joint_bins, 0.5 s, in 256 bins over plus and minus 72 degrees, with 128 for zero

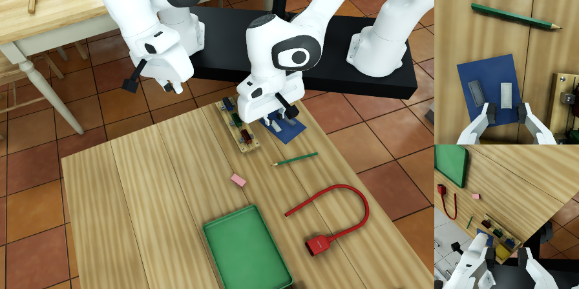R joints 11 -17 6 158 46 24 5, 471 -238 191, 25 35 -90, -42 -80 -43, 29. L joints 21 21 24 136 -58 37 -46, 412 29 35, 29 24 -93, 63 -78 0, 27. Camera 936 -1 737, -50 -14 -86, -19 98 -6

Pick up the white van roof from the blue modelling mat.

128 128 128 128 128 128 128 94 125 131 124 127 124 125 127 86
